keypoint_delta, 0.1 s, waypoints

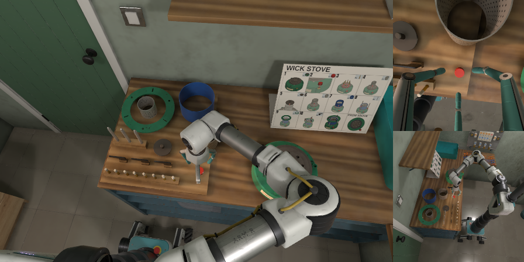R -31 965 317, 0 100 -1, 86 0 -51, 80, tips 0 -45 200, 41 23 200, -41 23 200. Base. Camera 1893, -4 89 45, 100 4 0

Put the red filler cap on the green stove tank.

R502511500541500476458500525t500515498i483490497m517490497 B500499500
